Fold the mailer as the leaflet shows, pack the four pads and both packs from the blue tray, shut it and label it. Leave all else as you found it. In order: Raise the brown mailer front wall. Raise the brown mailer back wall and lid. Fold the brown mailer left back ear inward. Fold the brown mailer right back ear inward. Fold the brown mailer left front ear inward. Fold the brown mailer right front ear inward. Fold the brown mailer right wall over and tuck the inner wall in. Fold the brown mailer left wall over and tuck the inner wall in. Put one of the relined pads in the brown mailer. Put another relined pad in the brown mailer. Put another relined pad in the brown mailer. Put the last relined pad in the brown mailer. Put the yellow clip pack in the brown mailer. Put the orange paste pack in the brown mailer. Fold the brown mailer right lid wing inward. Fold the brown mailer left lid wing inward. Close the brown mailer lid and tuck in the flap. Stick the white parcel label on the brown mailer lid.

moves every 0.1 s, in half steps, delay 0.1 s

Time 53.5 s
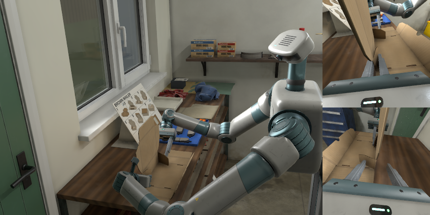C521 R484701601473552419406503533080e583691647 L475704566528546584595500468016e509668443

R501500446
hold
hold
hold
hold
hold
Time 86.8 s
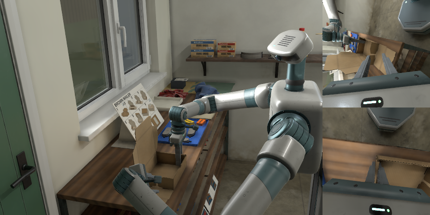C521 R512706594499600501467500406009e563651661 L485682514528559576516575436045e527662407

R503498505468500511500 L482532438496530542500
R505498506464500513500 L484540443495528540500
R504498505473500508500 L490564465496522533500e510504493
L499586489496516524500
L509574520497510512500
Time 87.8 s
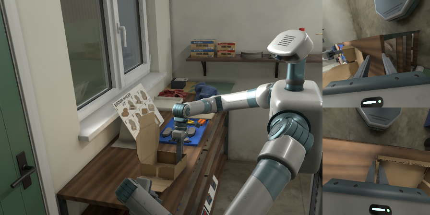C521 R512706594492598480468479408009e575655669 L484699511524570568478572434045e529665407

R501504497532500489500 L512486530
R500506496534500488500 L510486526
R501506497524500491500 L508490521
R502506499515500495500
hold
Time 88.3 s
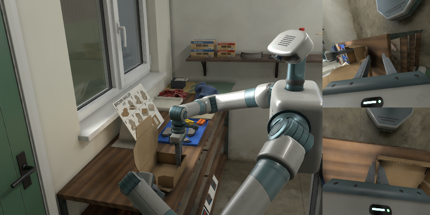C521 R512706594498600499467499406009e564652662 L486697516524570568478572434045e527666410

hold
L503496501
hold
L507488514508500498500
L513476541520500495500
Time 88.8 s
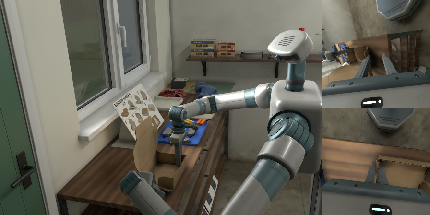C521 R512706594498600500467500406009e563652661 L486697517524570568478572434045e527666410

L519468564527502492500
L524466579527502492500
L527468585521502492500
L529472586514500496500
L530480581500500500500
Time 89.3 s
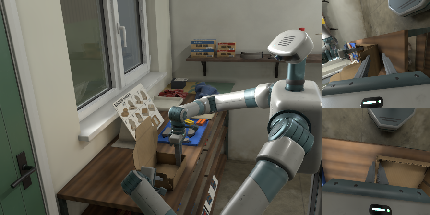C521 R512706594499600501467501406009e563652660 L490691529528557577481582446045e527671415

L527484576485500505500
L525490568471500509500
L521494559464500513500
L517498545460500514500
L514500535459500515500
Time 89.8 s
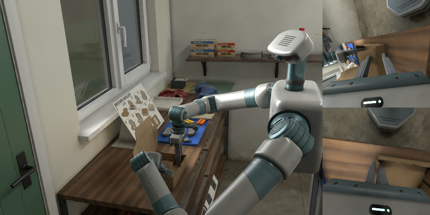C521 R512706594498600500467500406009e563652661 L494689543525568569478573436044e519670425

L512504525459500515500
L509512518457500516500
L505518511456500514500
L503522505456500514500
L502526499456500514500
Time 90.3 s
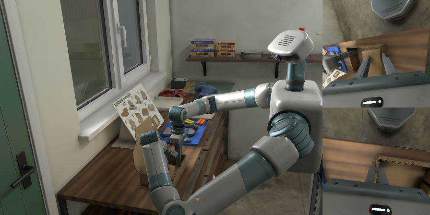C521 R512706594499600501467501406009e563652660 L496691548516587546472549417045e508662439

L500526496459500515500
L498526492459500515500
L498524492458502513500e469462570
L499524494458500513500e466448569
L500528496460500514500e467440566
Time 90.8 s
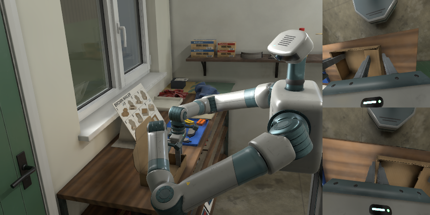C521 R512706594499600501467501406009e563652661 L496696547507598519468520407045e501656453

L501534497468500511500e476452556
L500536496477500508500e485468534
L499536494e494486516
L498536492
L501530493
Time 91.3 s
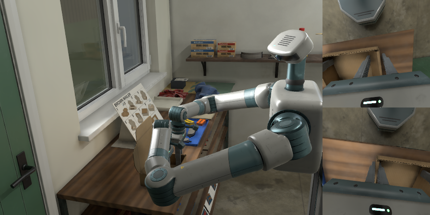C521 R512706594499600501467500406009e563652660 L495702546500600501467501405045e496647462

hold
hold
hold
hold
R502460499500500500515e486450507 L499500494497500499460
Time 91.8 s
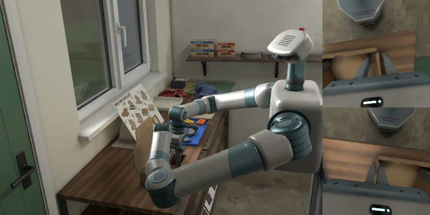C521 R512706594499600501467500406009e563652660 L495706546500600501467501405045e497648461

R502416499e478408515 L498500490497500499460
R499386494493508499500e477384517 L498500490500500500468
R501392484484518494500e490414516
R499426479476528491500
R497456475471534490500
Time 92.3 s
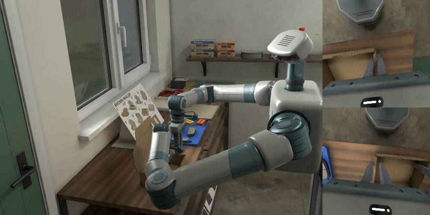C521 R512690592500600496462497408024e560637663 L495705544501600500467501405009e497648460

R498478472468536489500
R497486470468536489500
R497488470468536489500
R495488471469538490500
R493488470467538491500
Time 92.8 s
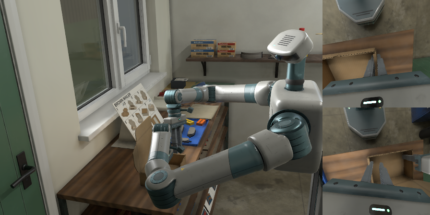C521 R511685587504597474439482423024e563638666 L495705544500600500467500405009e497648460

R493488472467538491500e527544510
R493488470466536489500e526546508 L503500501500500500500
R493488472468538489500e528546509
R492488473468538489500
R492488473469538490500
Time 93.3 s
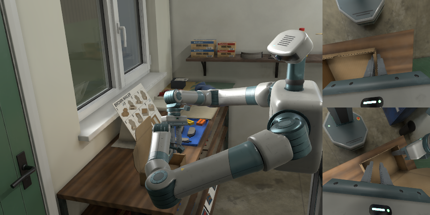C521 R509683581501588453420472447024e569646668 L495705544500600500467500405009e497648460

R489488472467536491500
R487488473467536491500
R486490476466538489500
R483492477468538489500
R479496479468538489500
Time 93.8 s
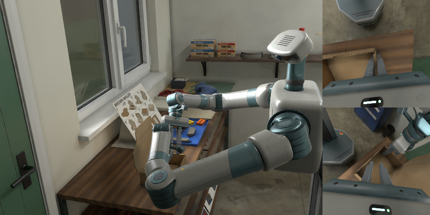C521 R507681576492575435407470477024e575654670 L495705545500600500467500405009e497648460

R475498479469538490500
R474500482467538491500
R474498482467538491500
R474498482467536491500
R474498482467536491500
